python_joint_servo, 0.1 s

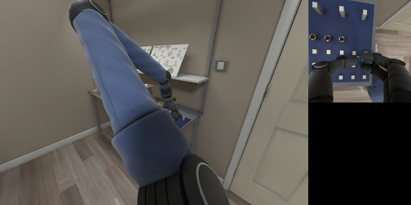R joints 134 22 94 118 33 22 -38, 185 -875 814, -21 -17 -96, -89 45 11, 10, tips 0 -19 159, 15 14 160, -15 13 161. Torso joints 430. Base. Head -72 22. Camera 81 -96 1283, 28 -88 -39, -95 -31 0
arm.servo_j([2.345, 0.383, 1.649, 2.064, 0.575, 0.379, -0.667])
arm.gripper.move(0.010)
arm.move_thumb(0.000, -0.019, 0.159)
arm.move_index(0.015, 0.014, 0.160)
arm.move_middle(-0.015, 0.013, 0.161)
torso.move(0.430)
base.move(0.000, 0.000, 0.000)
head.move(-1.260, 0.390)

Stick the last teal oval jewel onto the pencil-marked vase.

arm.servo_j([2.207, 0.243, 1.722, 2.119, 0.461, 0.235, -0.565])
arm.gripper.move(0.000)
arm.move_thumb(0.000, -0.017, 0.158)
arm.move_index(0.015, 0.011, 0.158)
arm.move_middle(-0.015, 0.010, 0.158)
base.move(0.000, 0.000, -0.001)
head.move(-1.258, 0.390)
